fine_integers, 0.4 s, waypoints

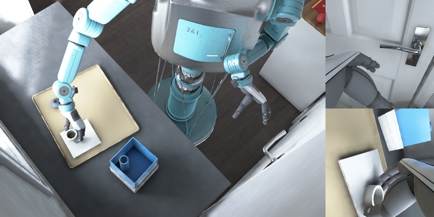R 446 -449 33, 40 -24 -88, 52 86 0, 45, tips 15 11 125, 21 71 126, 4 72 125. L 308 242 259, 69 0 -72, 1 -100 0, 96, tips 15 12 123, 21 -106 124, 4 -106 125. Base. Camera 866 -72 1460, -40 -2 -92, -19 98 7
44593,-44909,3277,7150,25692,-1770,4514,1501,1120,12454,2089,7072,12577,401,7196,12492,30774,24247,25932,-29122,-103,-11717,9600,1513,1192,12311,2123,-10562,12426,405,-10615,12531,0,0,0

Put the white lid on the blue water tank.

44602,-44984,4655,7147,25696,-1787,2605,1697,4077,11851,2044,5301,12056,400,6323,12241,30784,24241,25933,-29121,-103,-11716,9600,1513,1192,12311,2123,-10561,12426,405,-10614,12531,1,0,4
